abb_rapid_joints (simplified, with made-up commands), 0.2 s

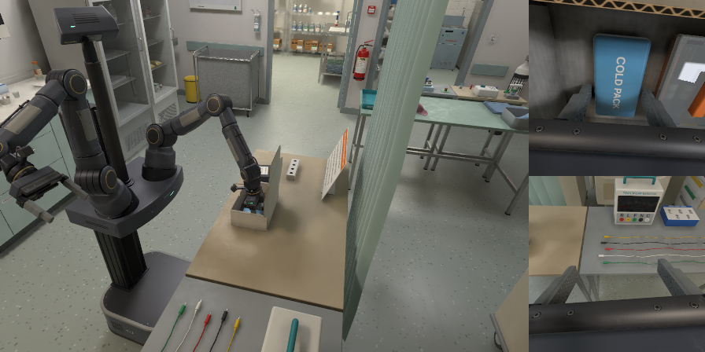R joints 73 -28 -13 117 52 76 68, 235 -447 1227, 85 3 -53, 11 -99 12, 110. L joints -5 58 0 85 -39 36 42, 564 142 840, 14 2 -99, -11 99 1, 68. Torso joints 563. Base. Camera 946 -900 1771, -27 79 -55, 94 34 3
T_ROB_R: MoveAbsJ [72.7,-28.5,-12.8,116.7,52.2,76.5,67.7], v10, fine, tool0;
T_ROB_R: g_MoveTo 110.0;
T_ROB_L: MoveAbsJ [-5.1,58.1,0.0,85.4,-39.1,36.3,41.6], v10, fine, tool0;
T_ROB_L: g_MoveTo 68.3;
Set_torso [563.4];
Set_base [0.0,0.0,0.0];

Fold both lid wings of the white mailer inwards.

! wait
